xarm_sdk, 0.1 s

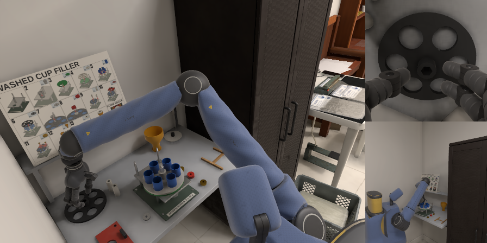R 712 287 61, 13 10 -99, -61 79 0, 44, tips 0 -34 177, 15 33 178, -15 33 178. Base. Camera -143 290 838, 71 -45 -54, -58 -81 -10
arm.set_servo_cartesian([711.8, 286.6, 61.4, -179.8, 9.7, -142.1])
arm.set_gripper_position(246)
arm.move_thumb(0.0, -34.0, 176.7)
arm.move_index(15.2, 32.5, 178.0)
arm.move_middle(-15.2, 32.6, 177.7)
base.move(0.0, 0.0, 0.0)

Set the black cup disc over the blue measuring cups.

arm.set_servo_cartesian([712.5, 287.2, 53.6, -179.9, 9.7, -141.6])
arm.set_gripper_position(240)
arm.move_thumb(0.0, -33.0, 176.7)
arm.move_index(15.2, 31.5, 178.0)
arm.move_middle(-15.2, 32.3, 177.6)
